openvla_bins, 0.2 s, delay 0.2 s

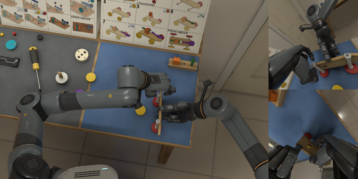R 103 74 1270, -100 -4 3, 1 37 93, 51, tips 16 36 123, 29 103 123, 6 103 124, -13 40 67. L 96 16 1282, 5 36 93, -96 28 -6, 14, tips 17 -25 107, 26 -67 110, 6 -44 71, -13 -41 64. Camera 1289, 0 -36 -93

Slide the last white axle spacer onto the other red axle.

128 128 128 128 128 128 96 128 128 128 128 128 128 128 128 128 128 128 128 128 123 117 128 128 128 34 128 128 128 128 128 128 128 128 128 128 128 129
